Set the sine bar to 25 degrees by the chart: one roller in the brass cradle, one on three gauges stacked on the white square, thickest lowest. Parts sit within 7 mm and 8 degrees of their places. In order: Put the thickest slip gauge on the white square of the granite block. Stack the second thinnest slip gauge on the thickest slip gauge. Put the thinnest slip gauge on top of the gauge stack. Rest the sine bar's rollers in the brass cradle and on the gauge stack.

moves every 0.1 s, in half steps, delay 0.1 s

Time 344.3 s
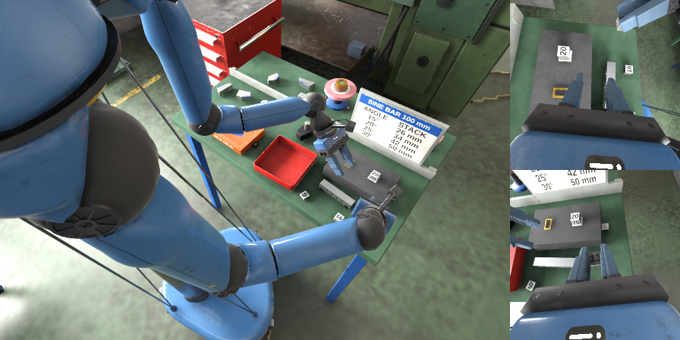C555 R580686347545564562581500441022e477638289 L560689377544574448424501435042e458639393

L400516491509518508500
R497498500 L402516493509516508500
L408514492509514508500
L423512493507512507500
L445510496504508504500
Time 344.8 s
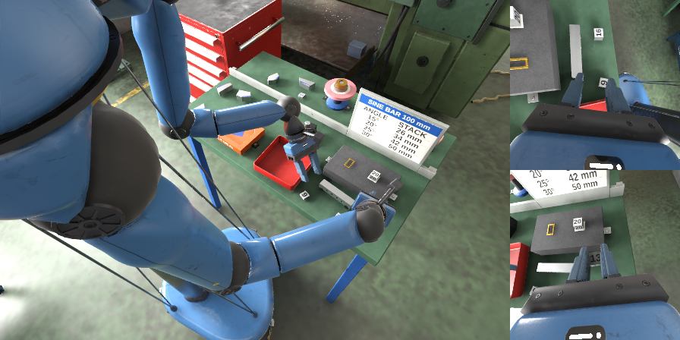C555 R580686350546564561580500440022e478637290 L534693375531581450415500447042e440637389

L472506499501504501500
L493502499
hold
L500500500
L500502497
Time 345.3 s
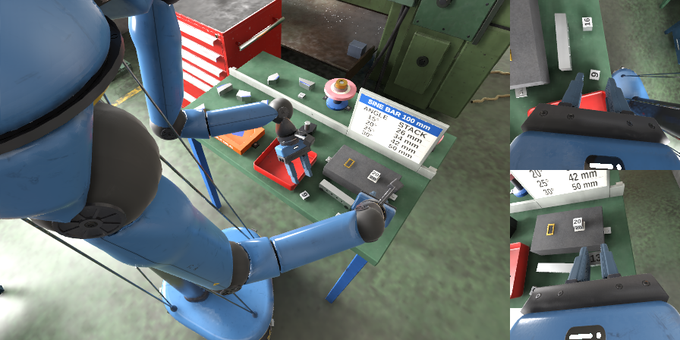C555 R581686350546564561580500440022e478637290 L529695375529582450413500450042e434636388

L504520490
L507538480503500500500
L513550474
L514552472
L512542478
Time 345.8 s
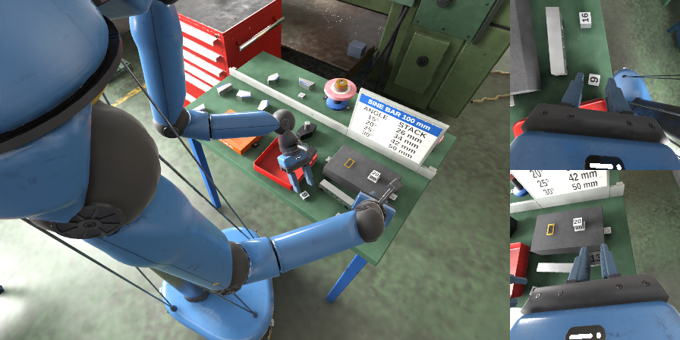C555 R580686350546564561580500440022e478637290 L531704370528582451413500450042e436636390

L508530485500500500471
L505518491
L503508494
hold
hold
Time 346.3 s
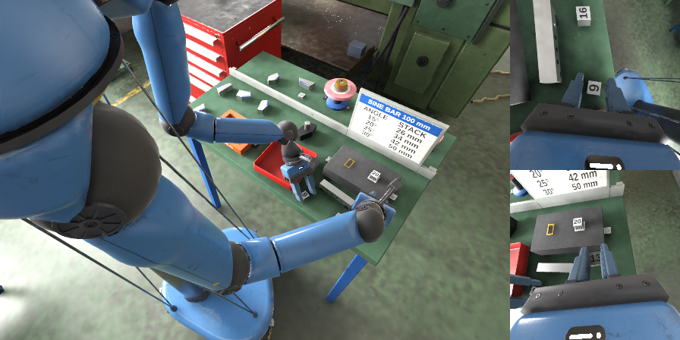C555 R581686350546564561580500440022e478637290 L533710367528582451413500450037e440637391

hold
hold
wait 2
R501496523500502500500 L500470503
R501494547499506499500 L502440507500498500500
R501492565499508499500 L509424526500490500500
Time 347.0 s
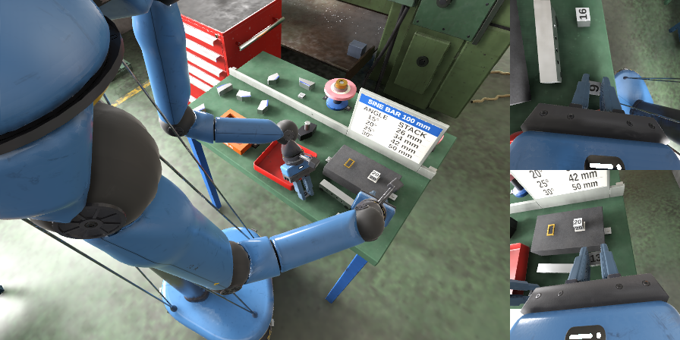C555 R581686351546564561580500440022e479637290 L533707367528582451413500450023e439637391

R498492571500510500500 L514422550499482499500
R501492562500508500500 L522436571500478500500
R501492549501506499500 L526454582500476500500
R500496527 L526472576500480500500
L520484558500486500500
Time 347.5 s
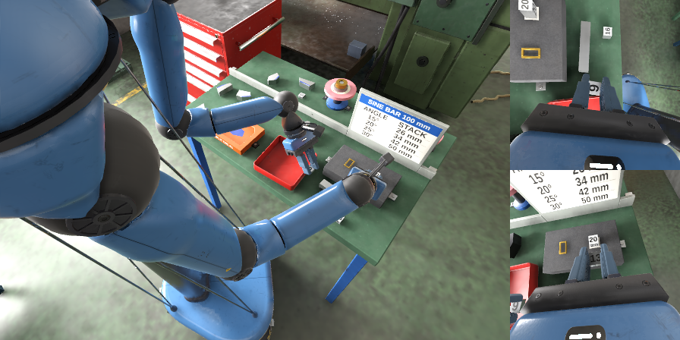C555 R581684368551564557575500434022e482636296 L537689382537582456423500436023e439637388

L512492532501492501500
hold
hold
hold
hold
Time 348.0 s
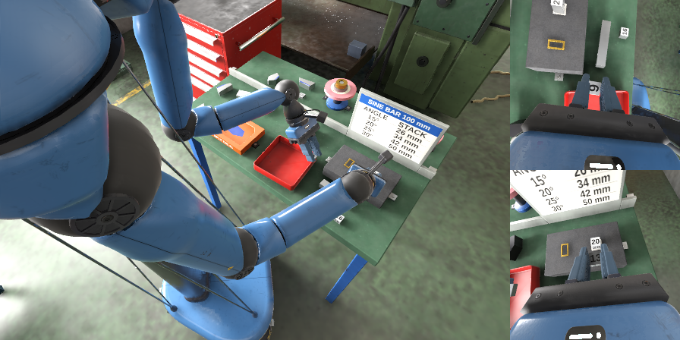C555 R581683369551564557575500433022e482636296 L540687390539582459427500431023e442637387

hold
R514502515
R527506530
R532512536499500501500
R533518538
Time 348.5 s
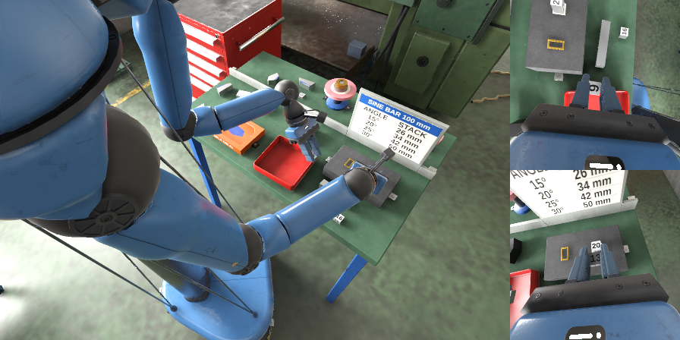C555 R584684372551564557575500434022e486635298 L540687390539582459427500431023e442637387

R527524530
R517528520
R508524509
R501518501
R500510500
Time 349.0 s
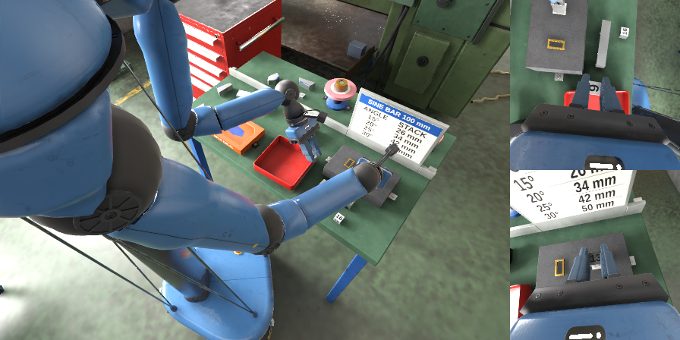C555 R590691380551565557575500434022e495630305 L540687390539582459427500431023e442637387

R500504500500500500519
hold
hold
hold
hold
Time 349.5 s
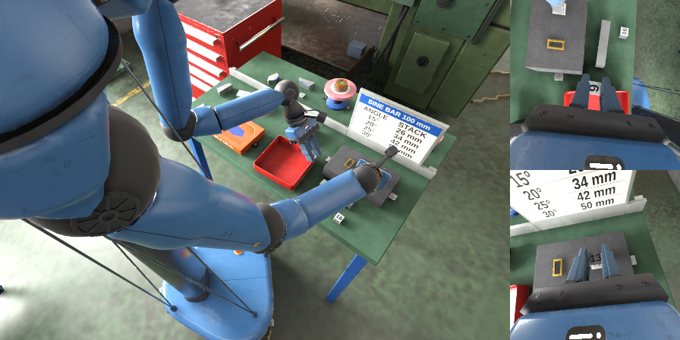C555 R590692380551565557575500434032e496630306 L540687390539582459427500431023e442637387

hold
hold
hold
R492474488 L524496497
R488450471 L551492494499498499500
R494444444500498500500 L569488492499496499500
